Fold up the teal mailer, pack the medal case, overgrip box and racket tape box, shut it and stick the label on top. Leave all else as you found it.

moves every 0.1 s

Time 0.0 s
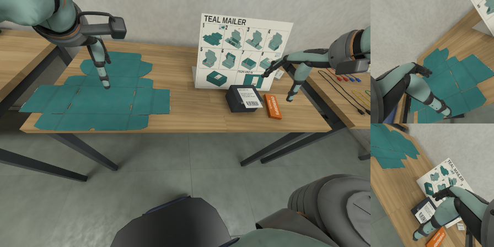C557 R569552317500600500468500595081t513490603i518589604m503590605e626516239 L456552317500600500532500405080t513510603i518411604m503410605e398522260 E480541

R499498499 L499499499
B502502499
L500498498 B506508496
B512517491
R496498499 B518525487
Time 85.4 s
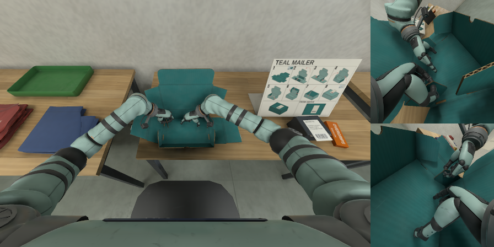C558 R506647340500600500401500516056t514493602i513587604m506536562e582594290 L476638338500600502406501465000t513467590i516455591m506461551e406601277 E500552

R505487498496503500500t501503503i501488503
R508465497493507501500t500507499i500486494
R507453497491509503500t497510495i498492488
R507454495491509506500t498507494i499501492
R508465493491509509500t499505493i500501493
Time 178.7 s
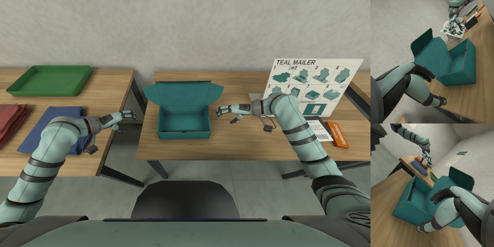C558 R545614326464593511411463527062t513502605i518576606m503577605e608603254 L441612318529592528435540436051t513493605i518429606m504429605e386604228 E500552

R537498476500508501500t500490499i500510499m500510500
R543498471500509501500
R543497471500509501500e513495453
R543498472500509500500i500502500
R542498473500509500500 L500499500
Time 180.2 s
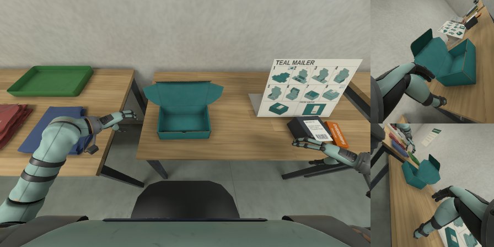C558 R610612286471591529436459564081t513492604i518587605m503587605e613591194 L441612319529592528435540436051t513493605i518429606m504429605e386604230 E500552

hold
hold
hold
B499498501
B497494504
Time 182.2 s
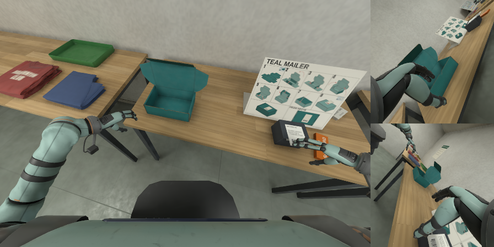C558 R610612286471591529435459564081t513492604i518587605m503587605e610590194 L441612319529591528435540436051t513493605i518429606m504429605e384604233 E500552

B470441539
B469440540
B469438541
B468436542
B467435543
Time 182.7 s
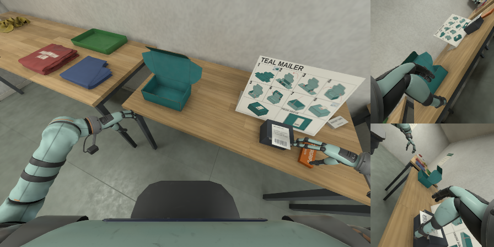C558 R610612286471591529435459564081t513492604i518587605m503587605e610590194 L441612319529591528435540436051t513493605i518429606m504429605e383604233 E500552

B467435544
B467434544
B467434544
B467434544
B467435544
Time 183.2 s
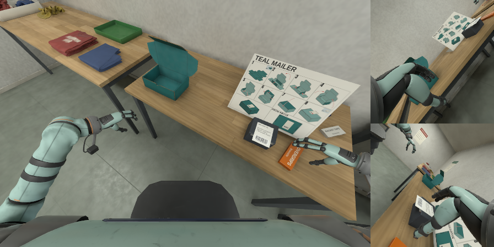C558 R610612286471591529435459564081t513492604i518587605m503587605e610590194 L441612319529591528435540436051t513493605i518429606m504429605e383604233 E500552

B467435543
B467436542
B468437542
B469438541
B469440540
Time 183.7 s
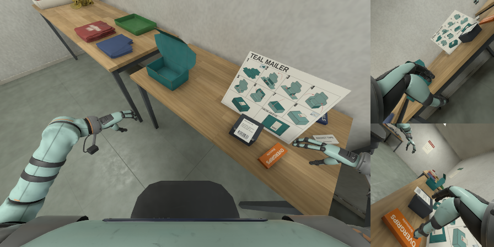C558 R610612286471591529435459564081t513492604i518587605m503587605e610590194 L441612319529592528435540436051t513493605i518429606m504429605e383604233 E500552

B470443539
B472444537
B473446536
B474449534
B475452532
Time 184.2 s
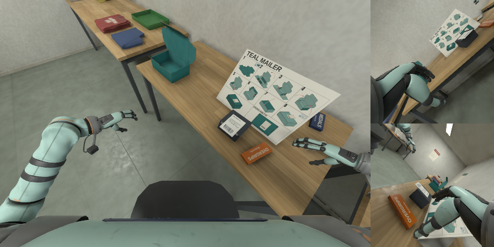C558 R610612286471591529435459564081t513492604i518587605m503587605e610590194 L441612319529592528435540436051t513493605i518429606m504429605e383604232 E500552

B476455530
B478458528
B480461526
B481464524
B483468522
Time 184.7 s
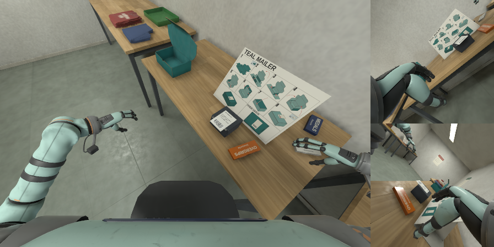C558 R610612286471591529436459564081t513492604i518587605m503587605e611590194 L441612319529592528435540436051t513493605i518429606m504429605e384604231 E500552

B485472519
B487476516
B489480514
B491484511
B493488508
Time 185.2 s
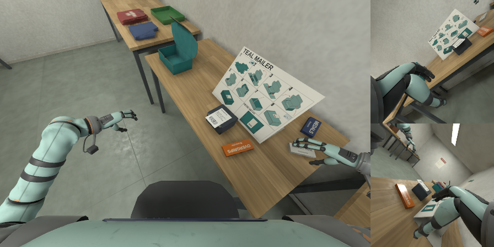C558 R610612286471591529435459564081t513492604i518587605m503587605e612590194 L441612319529592528435540436051t513493605i518429606m504429605e385604230 E500552

B496492505
B498496503
hold
hold
hold
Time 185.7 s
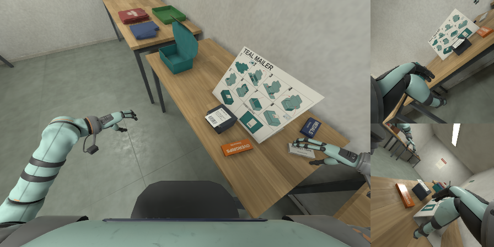C558 R610612286471591529435459564081t513492604i518587605m503587605e614590194 L441612319529592528435540436051t513493605i518429606m504429605e386604229 E500552

hold
hold
R517497512499501498500
R533494525498502495500
R539493530498502494500
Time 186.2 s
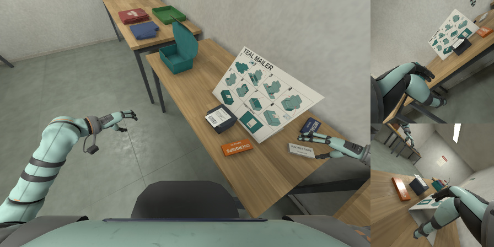C558 R619611293475593527435463566081t513492604i518587605m503587605e618588200 L441612319529592528435540436051t513493605i518429606m504429605e386604229 E500552

R539494531498502493500
R538493530498502492500
R538492529498502492500
R539492529496502491500
R538493530495502489500
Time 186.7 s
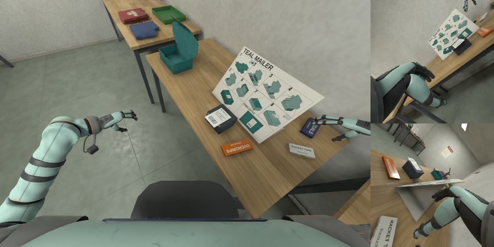C558 R641609309488597522432476570081t513492604i518587605m503587605e628580221 L441612319529592528435540436051t513493605i518429606m504429605e386604229 E500552

R538493531494502488500
R538492531493502488500
R538492530493502487500
R536492527494502487500
R522493516497502492500
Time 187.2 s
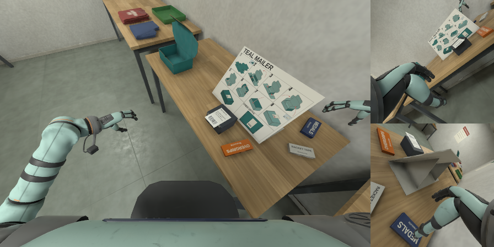C558 R662606324508599510432498573081t513492604i518586605m503587605e630569248 L441612318529592528435540436051t513493605i518429606m504429605e386604229 E500552

R507495505499501496500
hold
hold
hold
hold
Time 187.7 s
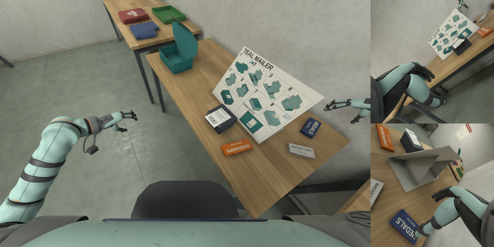C558 R663606325510599509432500573081t513492604i518586605m503587605e630567251 L441612319529592528435540436051t513493605i518429606m504429605e386604229 E500552

R499501500 L499501500e495497501
R499506499e499511501 L499507499e485491502
R499514499e500519501 L499515499e479491503
R499521499499500500500e501524501 L499521499499500500500e479495504
R499525500e501527501 L499526500e482498505
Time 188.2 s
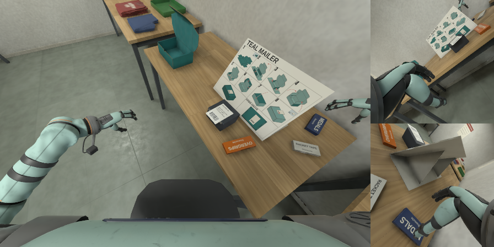C560 R663607321510599508432501573081t513492604i518586605m503587605e630567247 L441613315528592527435539435051t513493605i518429606m504429605e378593226 E500552

R499523500e501526500 L499524500e485501504
R499521499e501524499 L500521499e488503504
R499517499e502522499 L500518498e490504504
R500517499e502522500 L499518498e491505505
R500518499e502523500 L499518499e491505506
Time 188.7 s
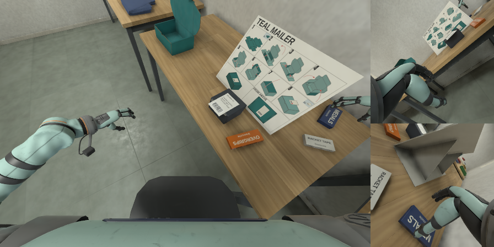C563 R663605314510599508432501573081t513492604i518586605m503587605e631566240 L441611308528592527435539435051t513493605i518429606m504429605e372581222 E500552

R499518499e502523499 L499519500e491503507
R499517499e502522498 L500518499e491500508
R499514498e503520498 L500515498e490497508
R499508498501500500500e503517498 L500509499501500500500e490494509
Re502509499 L500502499e493488508
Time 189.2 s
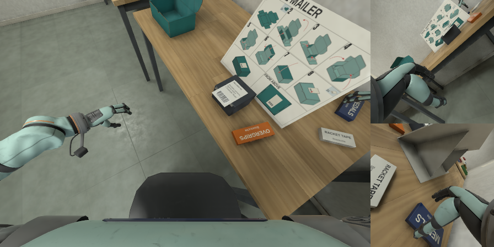C567 R662599306511599509432501574081t513492604i518586605m503587605e632564230 L441605300528592528435539435051t513493605i518429606m504429605e366566218 E500552

R500497499 Le496490504
L499498498
hold
R499500499
R500501500
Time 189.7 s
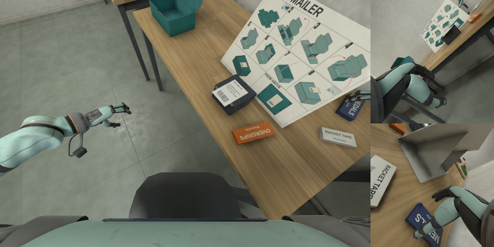C567 R663599306510599509432500573081t513492604i518586605m503587605e632564230 L441605300528592528435540436051t513493605i518429606m504429605e365563219 E500552

R505509503
R511518506501500500500
R509521505
R503521502500500500500
R500515500
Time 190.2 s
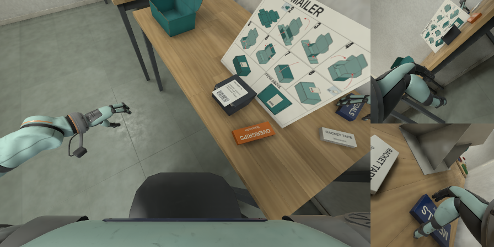C567 R666609309509599510432499573081t513492604i518586605m503587605e630568237 L441605300528592528435540435051t513493605i518429606m504429605e365563219 E500552

R499507499
hold
hold
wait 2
Rt500507500i500494500m500495500
Rt500513500i500488500m500489500
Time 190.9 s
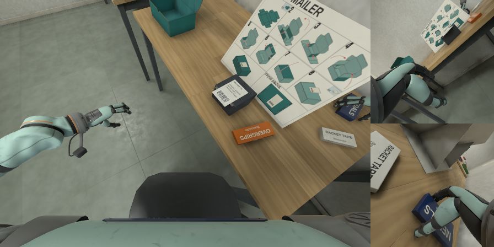C567 R666611309510599510432500573075t513496604i518583605m503584605e630569237 L441605300528592528435540436051t513493605i518429606m504429605e365563219 E500552

Rt500513500i500488500m500488500
Rt500511500i500490500m500488500
Rt500508500i500495500m500497500
Rt501519499i500488500m500495500
Rt502531495i499481498m500492499
Rt502531494i499480498m501491499
R499499499i499479497m501489498
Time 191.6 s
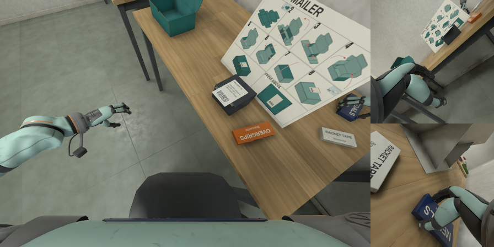C567 R666611309510599510432500573052t513508605i517573605m503573605e630569237 L441605300528592528435540436051t513493605i518429606m504429605e365563219 E500552

Rt502527495i500480498
Rt502523496i500483498m500491499
Rt501520497i500486499m500493499
Rt501517498i500488499m500494499
Rt501514499i500490500m500495500
R499494499t501513499i500491500m500496500
R499483499t501512499
R496474497t501515499i499490500
R490471492t501519498i499486499m500493499
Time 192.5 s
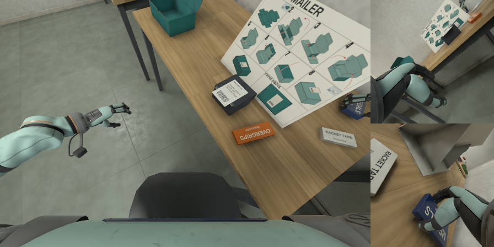C567 R665605308510599509432500573053t513507604i518573605m503574606e631566235 L441605300528592528435540435051t513493605i518429606m504429605e365563219 E500552

R488476491t501521498
R492487495t501521497i500485499m500492499
Rm500493499
hold
Rt501520497
